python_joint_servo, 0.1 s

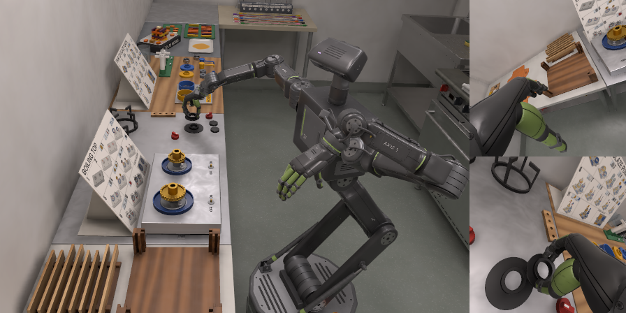R joints 86 96 -100 90 -121 52 -124, 386 -654 53, -1 0 -100, 67 -74 -1, 41, tips 15 17 124, 24 72 125, 6 73 125, -10 42 56, -22 42 51. L joints 34 111 4 120 108 -81 30, 332 372 354, 0 0 -100, -100 0 0, 96, tips 15 12 123, 21 -106 124, 4 -106 125, -13 -107 122, -28 -104 102. Torso joints 402. Base. Camera 827 1192 1060, -29 -78 -55, -95 31 5
right.servo_j([1.507, 1.678, -1.744, 1.577, -2.105, 0.908, -2.163])
right.gripper.move(0.041)
right.move_thumb(0.015, 0.017, 0.124)
right.move_index(0.024, 0.072, 0.125)
right.move_middle(0.006, 0.073, 0.125)
right.move_ring(-0.010, 0.042, 0.056)
right.move_little(-0.022, 0.042, 0.051)
left.servo_j([0.589, 1.929, 0.074, 2.092, 1.891, -1.408, 0.518])
left.gripper.move(0.096)
left.move_thumb(0.015, 0.012, 0.123)
left.move_index(0.021, -0.106, 0.124)
left.move_middle(0.004, -0.106, 0.125)
left.move_ring(-0.013, -0.107, 0.122)
left.move_little(-0.028, -0.104, 0.102)
torso.move(0.402)
base.move(0.000, 0.000, 0.000)

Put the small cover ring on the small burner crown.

right.servo_j([1.516, 1.647, -1.684, 1.708, -2.161, 1.052, -2.044])
right.gripper.move(0.026)
right.move_thumb(0.016, 0.035, 0.121)
right.move_index(0.023, 0.063, 0.123)
right.move_middle(0.006, 0.064, 0.123)
right.move_ring(-0.010, 0.043, 0.056)
right.move_little(-0.021, 0.042, 0.051)
left.servo_j([0.590, 1.929, 0.073, 2.092, 1.891, -1.408, 0.518])
